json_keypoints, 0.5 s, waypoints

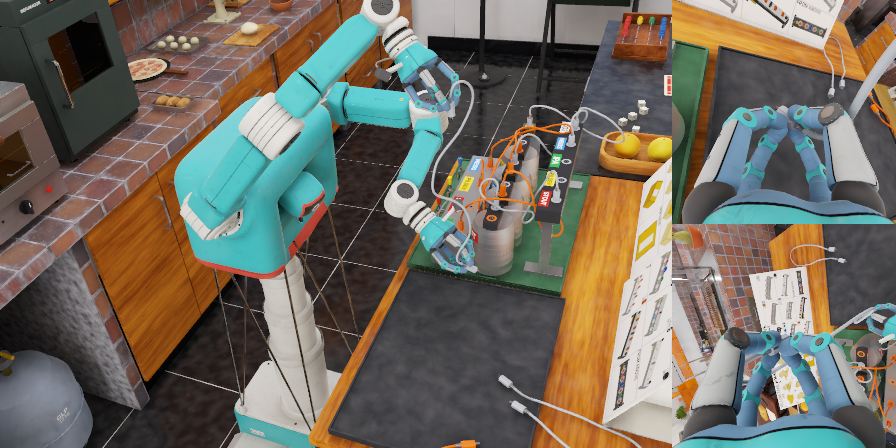R 524 -126 552, 66 -27 -70, -25 80 -55, 5, tips 0 -13 121, 3 0 115, 0 6 116, -15 0 121. L 552 -68 133, 82 -30 -49, 33 -45 83, 5, tips 0 14 122, 5 0 117, 0 -4 116, -14 0 122. Base. Camera 849 -1213 1138, -38 71 -59, 91 40 -11
{"right": {"points": [444.6, -93.4, 635.9, 527.2, -136.1, 559.0, 520.9, -116.1, 545.2], "thumb": [0.0, -12.9, 120.8], "index": [3.2, 0.0, 115.4], "middle": [0.0, 5.6, 115.9], "ring": [-15.1, 0.0, 120.9]}, "left": {"points": [454.3, -32.4, 192.4, 556.6, -74.2, 143.9, 548.2, -62.7, 123.0], "thumb": [0.0, 14.3, 121.8], "index": [5.3, 0.0, 116.7], "middle": [0.0, -4.5, 116.3], "ring": [-13.6, 0.0, 121.9]}, "base": [0.0, 0.0, 0.000]}

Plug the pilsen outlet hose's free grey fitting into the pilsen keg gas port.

{"right": {"points": [502.2, -94.2, 579.5, 584.6, -133.6, 501.0, 579.2, -117.7, 490.0], "thumb": [-1.0, 11.1, 102.8], "index": [-24.7, 0.0, 85.5], "middle": [0.0, -24.2, 86.0], "ring": [25.9, 2.0, 70.9]}, "left": {"points": [439.7, 22.6, 331.8, 532.4, -15.2, 264.9, 521.5, -9.1, 249.3], "thumb": [0.0, -18.5, 93.9], "index": [-25.6, 0.0, 83.8], "middle": [0.0, 26.5, 83.3], "ring": [28.1, 0.0, 77.0]}}
